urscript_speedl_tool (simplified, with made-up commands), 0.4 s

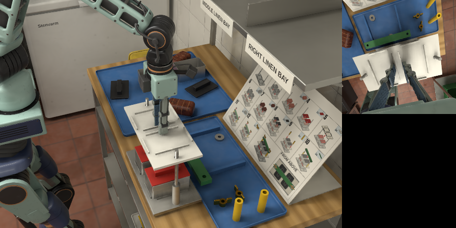R -28 749 866, 0 100 0, 36 0 -93, 25. Base. Camera 970, 0 64 77, 100 0 0

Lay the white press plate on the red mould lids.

speedl(in_tool([0.001, -0.002, 0.097, 0.00, 0.00, 0.00]), a=5)
rq_move(225)
set_base([0.000, 0.000, 0.000])
